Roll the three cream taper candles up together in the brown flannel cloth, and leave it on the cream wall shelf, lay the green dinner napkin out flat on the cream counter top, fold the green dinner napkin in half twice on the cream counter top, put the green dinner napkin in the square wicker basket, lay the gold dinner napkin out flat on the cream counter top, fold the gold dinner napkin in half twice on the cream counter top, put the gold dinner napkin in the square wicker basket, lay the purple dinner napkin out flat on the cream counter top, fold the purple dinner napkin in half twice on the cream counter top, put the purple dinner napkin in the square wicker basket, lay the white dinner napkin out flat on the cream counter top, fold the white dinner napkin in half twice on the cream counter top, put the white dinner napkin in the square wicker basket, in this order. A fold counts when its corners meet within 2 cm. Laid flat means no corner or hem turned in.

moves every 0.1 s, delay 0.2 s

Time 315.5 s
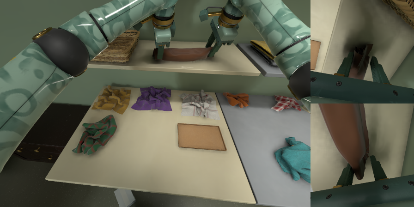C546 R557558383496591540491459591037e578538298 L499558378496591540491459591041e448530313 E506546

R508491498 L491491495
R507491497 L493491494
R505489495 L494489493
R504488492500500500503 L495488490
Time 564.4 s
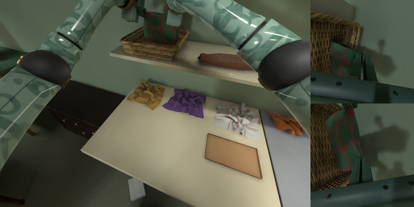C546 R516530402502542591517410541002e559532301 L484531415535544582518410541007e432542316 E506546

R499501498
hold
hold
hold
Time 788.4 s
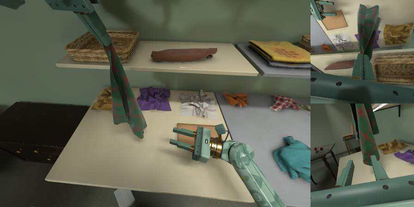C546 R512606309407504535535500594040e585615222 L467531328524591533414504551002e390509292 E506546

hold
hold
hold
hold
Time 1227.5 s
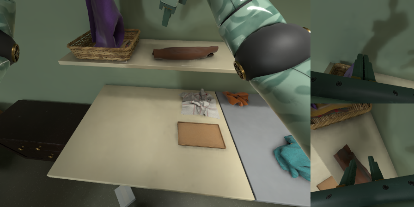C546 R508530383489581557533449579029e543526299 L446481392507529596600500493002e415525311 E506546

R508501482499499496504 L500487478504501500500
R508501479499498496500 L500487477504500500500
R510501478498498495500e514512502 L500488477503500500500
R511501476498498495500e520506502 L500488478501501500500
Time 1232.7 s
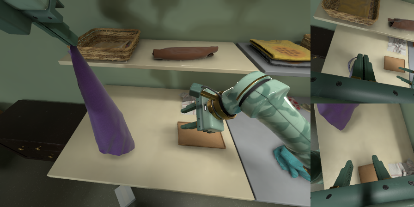C546 R521588314454582535511466593046e602582272 L452527320508576564599500488002e381512285 E506546

hold
hold
hold
hold
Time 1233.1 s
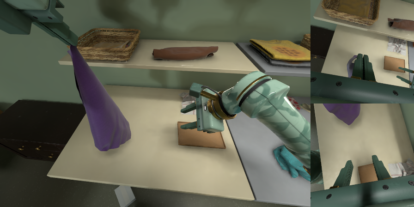C546 R521588314454582535511466593046e602582272 L452527320508576564599500488002e381512285 E506546

hold
hold
hold
hold
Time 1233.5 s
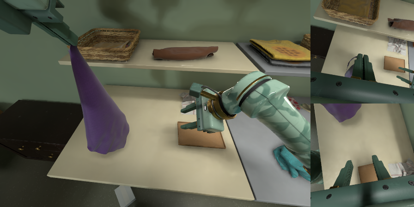C546 R521588314454582535511466593046e602582272 L452527320508576564599500488002e381512285 E506546

hold
hold
hold
hold
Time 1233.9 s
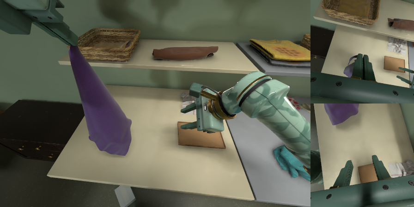C546 R521588314454582535511466593046e602582272 L452527320508576564599500488002e381512285 E506546

hold
hold
hold
hold
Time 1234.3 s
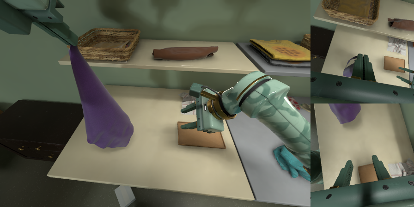C546 R521588314454582535511466593046e602582272 L452527320508576564599500488002e381512285 E506546

hold
hold
hold
hold
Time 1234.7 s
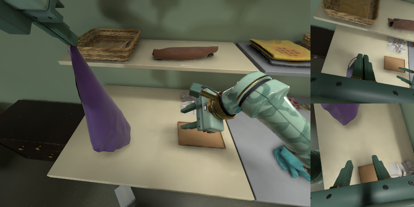C546 R521588314454582535511466593046e602582272 L452527320508576564599500488002e381512285 E506546

hold
hold
hold
hold
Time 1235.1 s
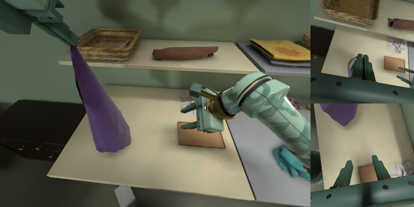C546 R521588314454582535511466593046e602582272 L452527320508576564599500488002e381512285 E506546

hold
hold
hold
hold
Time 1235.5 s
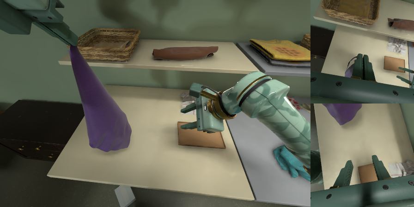C546 R521588314454582535511466593046e602582272 L452527320508576564599500488002e381512285 E506546

hold
hold
hold
hold
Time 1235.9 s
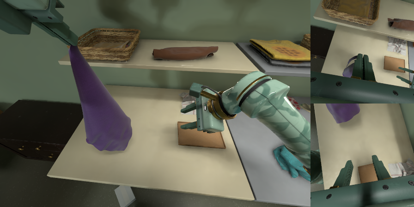C546 R521588314454582535511466593046e602582272 L452527320508576564599500488002e381512285 E506546

hold
hold
hold
hold
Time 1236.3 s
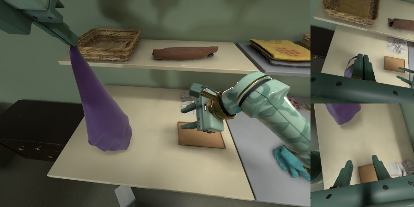C546 R521588314454582535511466593046e602582272 L452527320508576564599500488002e381512285 E506546

hold
hold
hold
hold
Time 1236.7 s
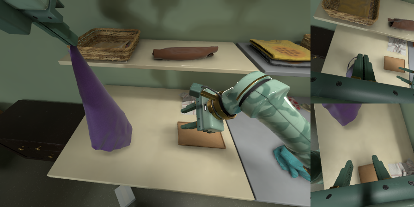C546 R521588314454582535511466593046e602582272 L452527320508576564599500488002e381512285 E506546

hold
hold
hold
hold
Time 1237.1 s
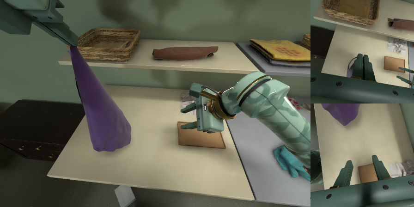C546 R521588314454582535511466593046e602582272 L452527320508576564599500488002e381512285 E506546

hold
hold
hold
hold
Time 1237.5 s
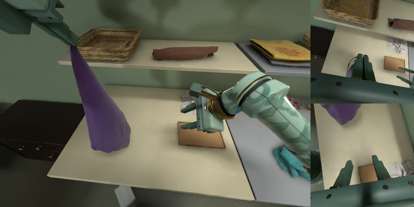C546 R521588314454582535511466593046e602582272 L452527320508576564599500488002e381512285 E506546

hold
hold
hold
hold
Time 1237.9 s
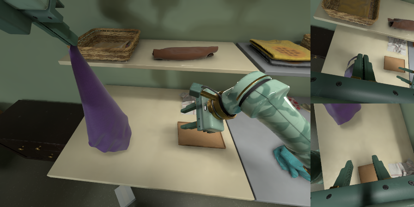C546 R521588314454582535511466593046e602582272 L452527320508576564599500488002e381512285 E506546

hold
hold
hold
hold
